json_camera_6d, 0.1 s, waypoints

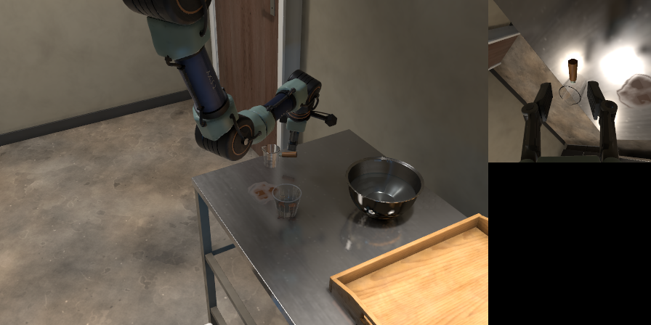R 143 -70 1448, -2 51 86, -16 85 -51, 48. Base. Camera 896, -3 -82 -57
{"arm": {"position": [0.143, -0.070, 1.448], "rotation": [0.986, 0.151, -0.068, -0.165, 0.847, -0.506], "gripper": 0.048}, "base": [0.000, 0.000, 0.000]}

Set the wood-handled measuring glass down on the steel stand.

{"arm": {"position": [0.144, -0.100, 1.417], "rotation": [0.986, 0.154, -0.063, -0.164, 0.847, -0.505], "gripper": 0.048}, "base": [0.000, 0.000, 0.000]}
